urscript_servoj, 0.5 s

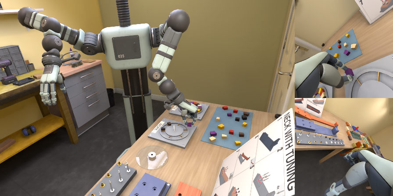R joints 140 45 48 115 57 5 -25, 519 -234 272, 0 0 -100, 100 0 0, 81, tips 13 -10 103, 18 89 104, 3 90 105, -11 90 102. L joints 112 9 27 107 64 0 79, 443 273 53, 1 -1 -100, -14 -99 1, 6, tips 13 -26 104, 13 -52 105, 6 -38 53, -8 -35 47. Torso joints 823. Base. Camera 1124 117 526, -90 -3 -43, 1 100 -9
servoj([2.4454, 0.7927, 0.8453, 2.0121, 0.9937, 0.0870, -0.4340]) # right
rq_move(0) # right
set_thumb([0.013, -0.010, 0.103]) # right
set_index([0.018, 0.089, 0.104]) # right
set_middle([0.003, 0.090, 0.105]) # right
set_ring([-0.011, 0.090, 0.102]) # right
servoj([1.9579, 0.1495, 0.4709, 1.8668, 1.1194, -0.0039, 1.3837]) # left
rq_move(235) # left
set_thumb([0.013, -0.026, 0.104]) # left
set_index([0.013, -0.052, 0.105]) # left
set_middle([0.006, -0.038, 0.053]) # left
set_ring([-0.008, -0.035, 0.047]) # left
set_torso([0.823])
set_base([0.000, 0.000, 0.0000])

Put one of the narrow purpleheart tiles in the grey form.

servoj([2.4478, 0.7929, 0.8461, 2.0117, 0.9954, 0.0839, -0.4342]) # right
servoj([1.9394, 0.1046, 0.4904, 1.8473, 1.1238, -0.0037, 1.3813]) # left
rq_move(255) # left
set_thumb([0.014, -0.039, 0.100]) # left
set_index([0.015, -0.039, 0.101]) # left
set_middle([0.006, -0.037, 0.053]) # left
set_ring([-0.008, -0.035, 0.048]) # left
set_torso([0.822])
set_base([0.000, 0.000, -0.0001])
